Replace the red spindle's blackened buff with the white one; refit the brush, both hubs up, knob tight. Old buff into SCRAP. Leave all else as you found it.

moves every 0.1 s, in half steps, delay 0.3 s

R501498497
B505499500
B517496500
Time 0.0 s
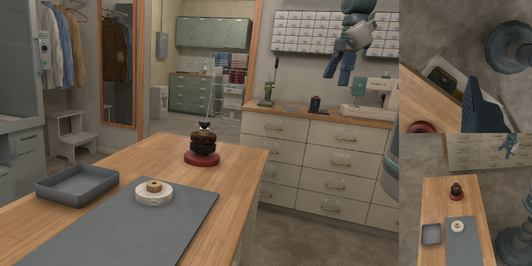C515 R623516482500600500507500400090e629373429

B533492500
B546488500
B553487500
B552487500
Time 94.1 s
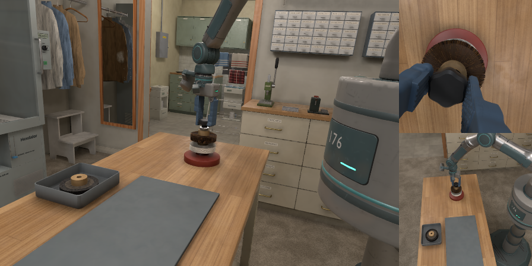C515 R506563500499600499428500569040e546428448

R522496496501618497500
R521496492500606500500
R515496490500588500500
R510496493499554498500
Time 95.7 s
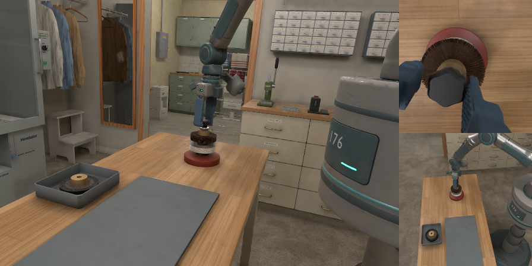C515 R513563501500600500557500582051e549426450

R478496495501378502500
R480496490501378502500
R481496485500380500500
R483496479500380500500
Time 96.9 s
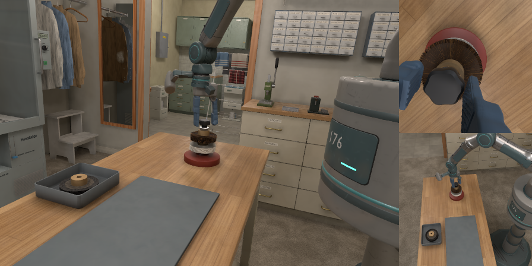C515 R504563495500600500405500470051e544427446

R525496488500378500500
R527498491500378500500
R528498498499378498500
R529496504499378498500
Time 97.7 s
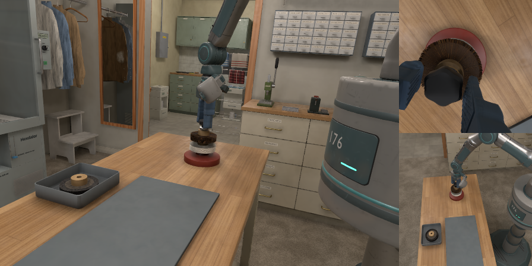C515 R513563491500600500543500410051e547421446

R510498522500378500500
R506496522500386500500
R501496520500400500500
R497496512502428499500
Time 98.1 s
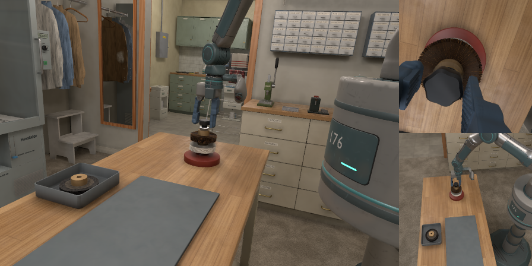C515 R516563495500600500597500474051e549422448

R495498503502464499500
R494498496500490500479
hold
hold
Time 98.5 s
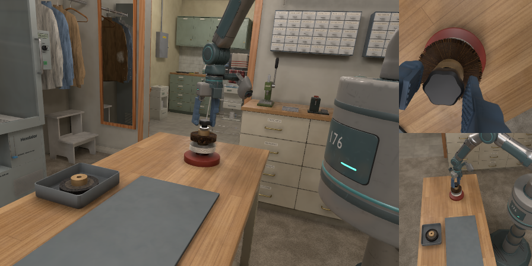C515 R516563499500600500594500535051e550424449

hold
hold
hold
R502496495501520502500
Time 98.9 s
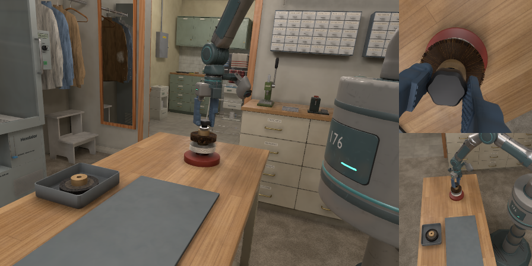C515 R515563498500600500593500536041e549424449

R504496489503550501500
R504496485501582502500
R501498479500606500500
R498498479500618500500
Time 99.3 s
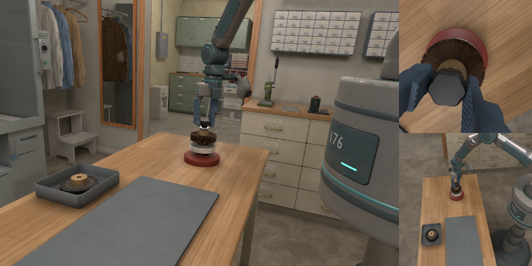C515 R515563498500600500596500527040e549424449

R494498478499622503500
R489498481499622503500
R486498485499622503500
R483498488499622503500
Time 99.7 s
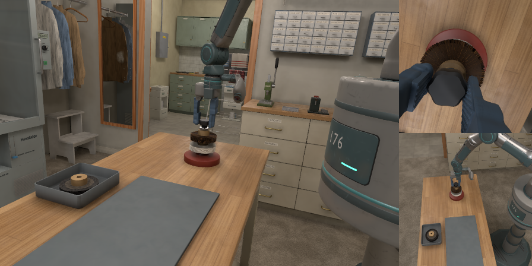C515 R515563494501600501589500455040e548422447

R482498491502622504500
R482498495502620504500
R482496500502620504500
R483496506504622503500
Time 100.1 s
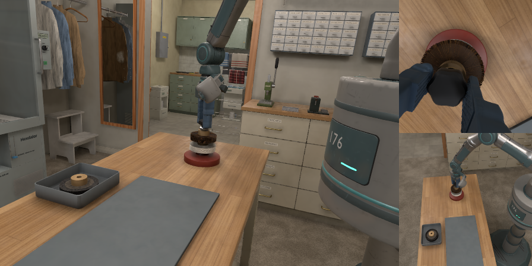C515 R511563492502600500524499403040e546423446

R485498510504622503500
R488496512503622501500
R492496515504622500500
R497496517504622500500
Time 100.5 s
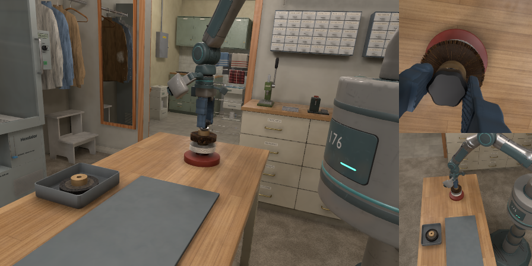C515 R507563492501600499442499418040e545424446

R500496518504620498500
R506496517502620499500
R511496517502622499500
R514496515502622499500
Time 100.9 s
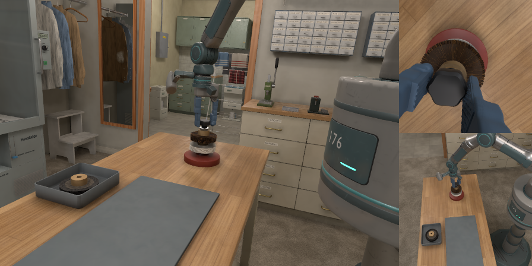C515 R505563496499600499400499491040e545427447

R517496512502622499500
R520496508501622497500
R522496505501622497500
R522496500501620497500
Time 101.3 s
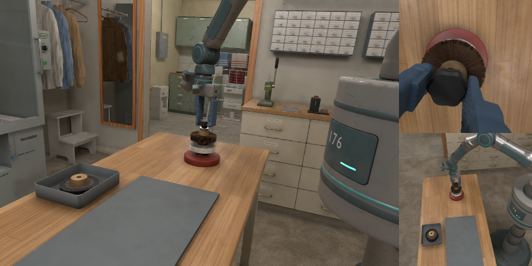C515 R506563500499600499428500569040e546428448

R523496498501620497500
R522496494499614498500
R518496491499600498500
R514496491499572498500
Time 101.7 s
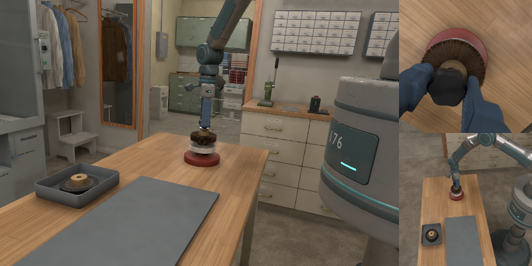C515 R510563502499600500505500600040e548427450

R508496494500536500500
hold
hold
R501496497500500500511
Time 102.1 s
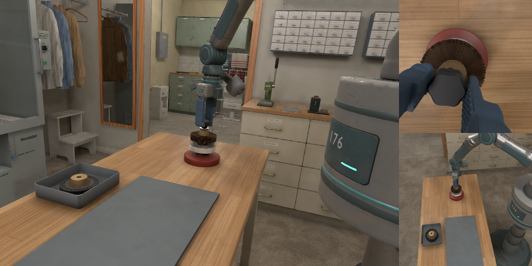C515 R513563500500600500562500578040e549426450

hold
hold
hold
R502496499500494500500
R498496505500466500500
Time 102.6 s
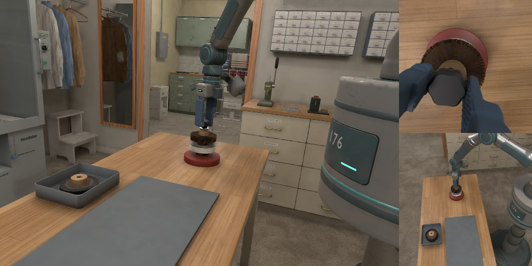C515 R513563500500600500564500577045e549426450

R494496510500432500500
R486498509499404498500
R480498505500388500500
R477496498500380500500
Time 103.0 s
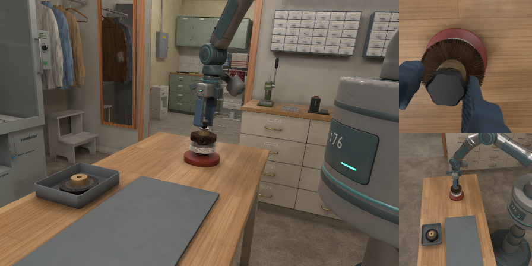C515 R513563501500600500557500582052e549426450

R479496493501378502500
R480496487500378500500
R483496484500378500500
R485496478500378500500
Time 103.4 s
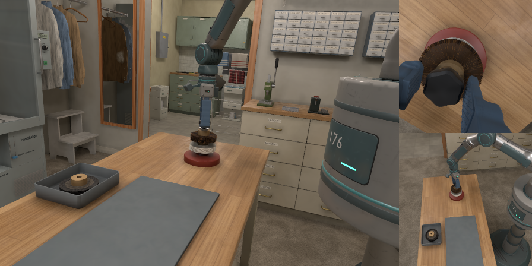C515 R509563503500600500485500599051e547429450

R490498476501378502500
R496498473498380501500
R500496473498380501500
R505496473498378501500
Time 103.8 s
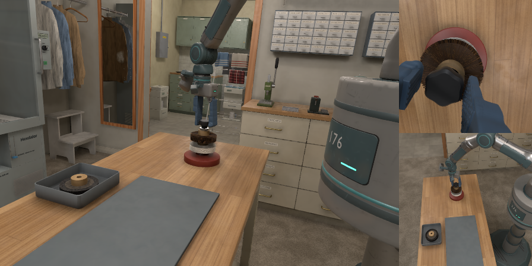C515 R505563500501600500415501553052e545429448

R512496474500378500500
R517498476500378500500
R519496480498380501500
R524496486497380499500
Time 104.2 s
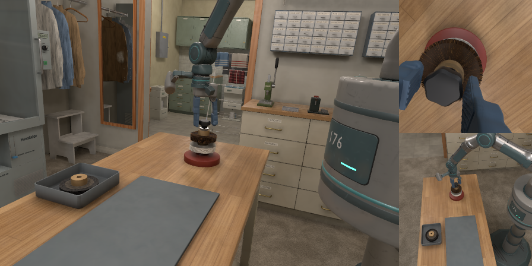C515 R504563495500600500404500471052e544426446

R527496491499378498500
R529498495500378500500
R526498499500378500500
R525496506499378498500
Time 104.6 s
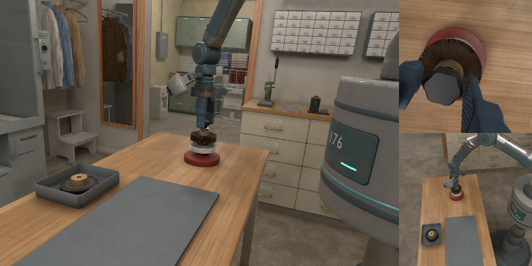C515 R508563491500600500460500409052e545423445

R525496510499378498500
R521498516499380498500
R518498518500380500500
R512498521500378500500
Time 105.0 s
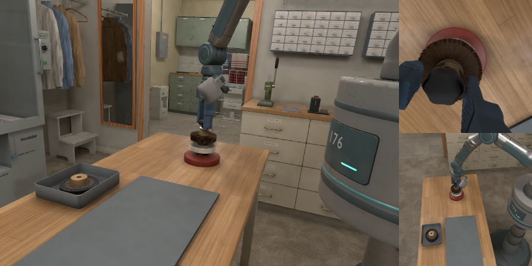C515 R513563491500600500543500410051e547421446

R509496522500380500500
R503496521501392497500
R499496516502412499500
R495498507500448500500
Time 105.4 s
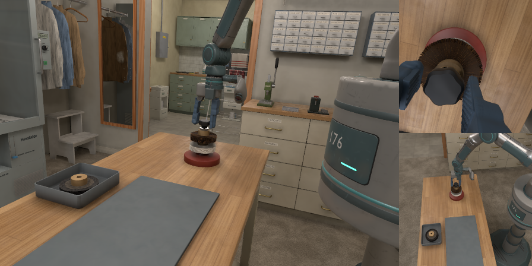C515 R516563495500600500596500474052e549422448

R495498498500480500478
hold
R498496496
hold
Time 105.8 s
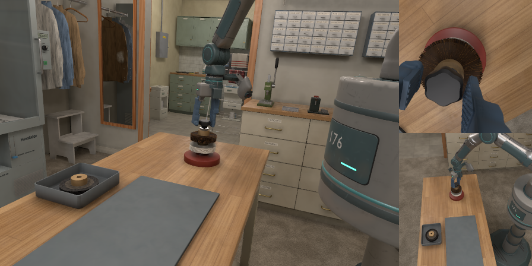C515 R516563499500600500594500534051e550424450

hold
hold
R502496499501506502500
R504496494501534502500
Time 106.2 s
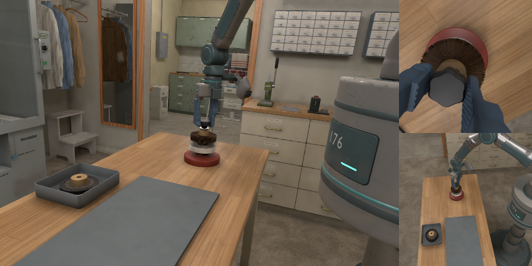C515 R515563498500600500593500536040e549424449

R503496488501566502500
R503496483501596502500
R499496480501612502500
R495496480501620502500
R493496481501622502500
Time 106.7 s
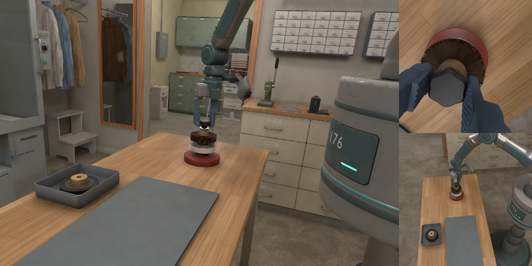C515 R515563497500600500599500514040e549424449

R488496484501622502500
R487496486501622502500
R484496490501622502500
R484496494502622504500
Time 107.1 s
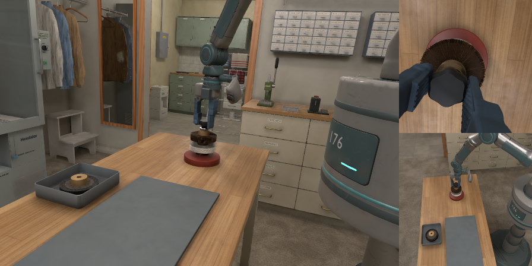C515 R514563493501600500578499437040e548423447

R482496500502622504500
R483496502504622503500
R486496507503622501500
R487496511503622501500
